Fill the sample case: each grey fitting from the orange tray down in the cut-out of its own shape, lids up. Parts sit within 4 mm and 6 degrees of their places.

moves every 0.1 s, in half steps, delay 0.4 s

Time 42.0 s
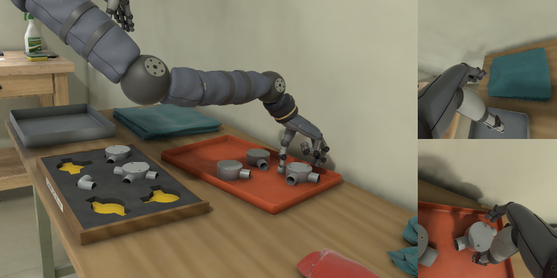C518 R561598498500600500598500522077t515501625i524593626m506593625r490540566l478539559e472539447 L433525575500600500455500411096t515512623i521394624m504394625r487393622l472396602e346491580

hold
R501500498t500508500i500493500m500492500
R501502498t500511500i500489500m500488500
Rt500511500i500489500m500488500
Rt500510500i500490500m500494500
Rt500505500i499499500m500499499r500500499
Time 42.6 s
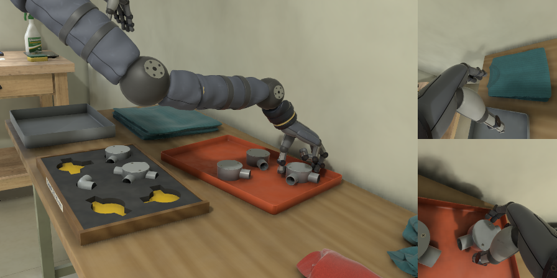C518 R561601498500600500598500522077t515501625i524593626m506593625r490540566l478539559e472540448 L433525575500600500455500411096t515512623i521394624m504394625r487393622l472396602e346491580

R499498502t500514499i499497500m500496499r500500497l501500497
R500486500t501520498i499494499m500492498
R496472500500498500500i499492499r500500497
R481456499500488500500t501520497i499488499m500488498r500500497l501501497
R460448497500474500500t501520497
